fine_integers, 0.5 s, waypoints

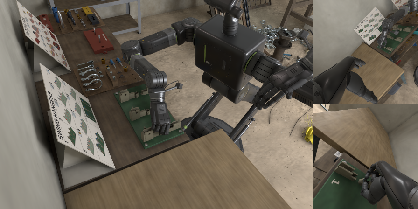R 524 63 21, 15 -5 -99, 38 93 1, 3, tips 17 33 106, 19 58 108, 7 45 66, -10 41 59, -22 41 54. L 327 367 311, 0 0 -100, -87 49 0, 96, tips 15 12 123, 21 -106 124, 4 -106 125, -13 -107 122, -28 -104 102. Base. Camera 999 546 861, -48 -52 -71, -75 67 2
52392,6330,2068,5788,29273,-240,331,1718,3320,10633,1872,5845,10831,658,4457,6612,-956,4105,5907,-2157,4096,5387,32662,36689,31058,15853,-27093,-36,9600,1507,1201,12308,2107,-10567,12423,400,-10620,12530,-1252,-10690,12154,-2812,-10438,10221,0,0,0

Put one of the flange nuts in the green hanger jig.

52349,6463,2074,2436,29796,-474,0,1786,3513,10498,1843,5438,10635,660,4459,6603,-964,4104,5950,-2128,4098,5391,32633,36644,31101,15858,-27102,-37,9600,1508,1199,12309,2107,-10565,12424,400,-10620,12530,-1252,-10689,12154,-2812,-10438,10221,1,-5,-3
